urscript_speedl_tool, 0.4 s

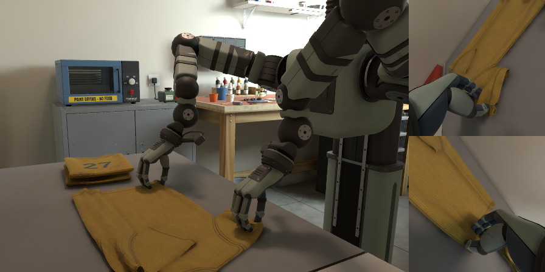R -129 297 868, -1 100 -1, -86 -1 -50, 23, tips 12 21 105, 17 56 105, 3 56 105, -10 55 102. L 92 296 640, 0 100 0, 87 0 49, 22, tips 12 -21 105, 17 -57 105, 3 -56 105, -10 -55 102. Base. Camera 310, 0 19 98, 100 -1 0

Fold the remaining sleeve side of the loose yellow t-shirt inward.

speedl(in_tool([0.000, 0.000, 0.002, 0.00, 0.00, 0.00]), a=5) # right
rq_move(233) # right
set_thumb([0.002, 0.014, 0.000]) # right
set_index([0.000, -0.015, 0.001]) # right
set_middle([0.000, -0.015, 0.001]) # right
set_ring([0.000, -0.018, 0.000]) # right
speedl(in_tool([-0.001, 0.000, 0.001, 0.00, 0.00, 0.00]), a=5) # left
rq_move(228) # left
set_thumb([0.001, -0.010, 0.001]) # left
set_index([0.000, 0.012, 0.000]) # left
set_middle([0.000, 0.014, 0.000]) # left
set_ring([0.000, 0.016, 0.000]) # left
set_base([0.000, 0.000, 0.000])
